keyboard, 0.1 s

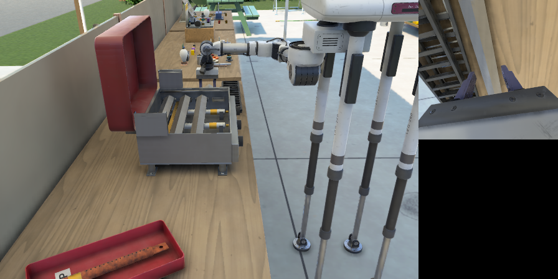R -26 620 1770, -1 100 0, -100 -1 2, 57. Base. Camera 674, -1 45 89, 100 3 0

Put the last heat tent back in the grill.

> f15
